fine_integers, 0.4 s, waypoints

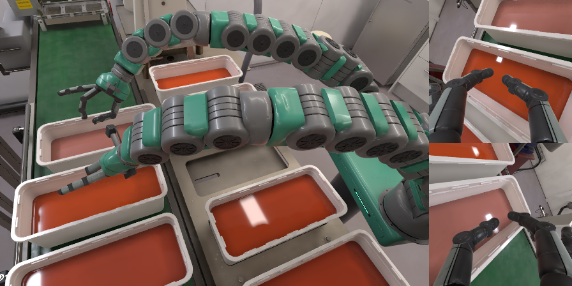R 991 -151 1006, 64 41 -65, 76 -22 61, 55, tips 0 -10 145, 12 20 146, -12 104 128. L 935 55 1004, 58 -23 -78, -76 -52 -40, 55, tips 0 11 146, 12 -20 147, -12 -103 128. Camera 752 430 1558, -15 -62 -77, -99 16 7
99066,-15110,100602,19968,18604,12265,5509,0,-1040,14528,1151,1996,14615,-1151,10362,12774,93478,5543,100396,-24564,14853,-9832,5510,0,1067,14552,1151,-1960,14655,-1151,-10347,12839

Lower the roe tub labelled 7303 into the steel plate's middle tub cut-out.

99064,-22820,100571,19905,18637,12139,5548,0,-1047,14528,1151,1986,14621,-1152,10378,12760,93397,-2218,100316,-24429,14830,-9879,5516,0,1078,14552,1151,-1927,14645,-1151,-10383,12835
